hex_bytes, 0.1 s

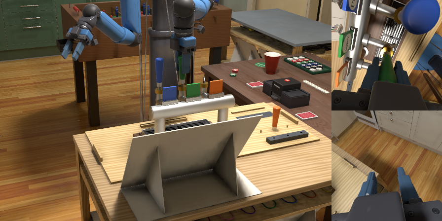R -387 546 1749, -33 64 -69, -90 0 43, 42. L 66 526 1541, 0 100 -1, -51 1 86, 29. Base. Camera 838, 0 41 91, 100 -1 0

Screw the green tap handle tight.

8008008008008008008EE8008008007FA800A7DC54800800800
